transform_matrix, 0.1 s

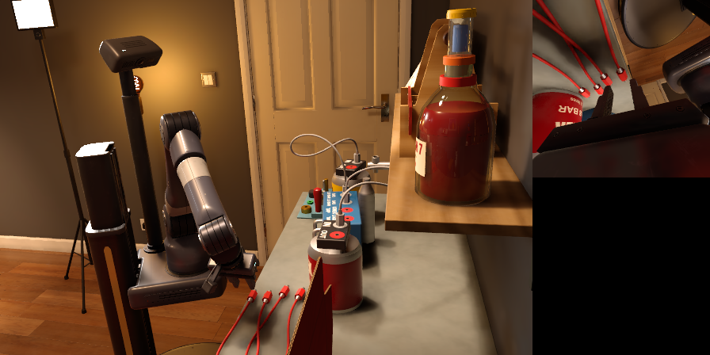R 214 -354 80, 22 46 -86, -90 44 0, 33. Base. Camera 171 -1407 733, 11 94 -34, 99 -14 -8
matrix: -0.375 -0.899 0.225 0.214 -0.771 0.438 0.462 -0.354 -0.514 0.000 -0.858 0.080; gripper: 0.033
base: 0.000 0.000 0.000

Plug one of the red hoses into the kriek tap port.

matrix: -0.379 -0.899 0.220 0.215 -0.766 0.438 0.470 -0.350 -0.519 0.009 -0.855 0.072
